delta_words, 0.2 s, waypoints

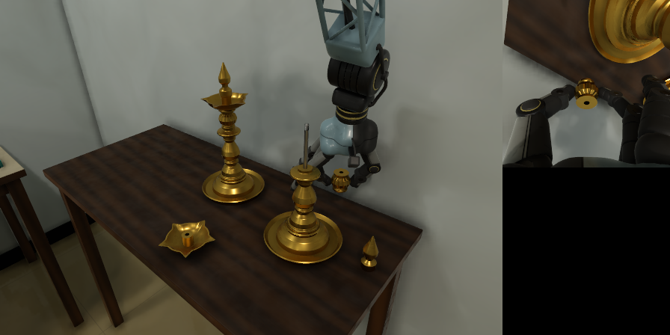R 188 429 672, 3 97 24, -99 -1 15, 37, tips 0 -31 175, 30 103 172, 0 29 178, -30 103 174. Camera 522, -2 50 86, 100 4 0

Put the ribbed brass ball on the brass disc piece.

R right 4 up 50 near 5 cw 6 close 15t500520493i500495503m500468487r500506496
